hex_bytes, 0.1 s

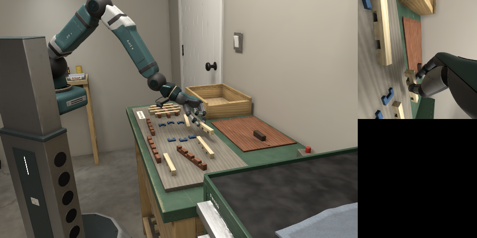R 70 397 1064, 34 73 -59, 89 -5 45, 1, tips 15 36 124, 16 59 125, 7 44 64. Base. Camera 465, -1 34 94, 100 4 0

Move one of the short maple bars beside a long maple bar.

7CA83D83C81C80B80EFFF800800800800800800800800800800800800
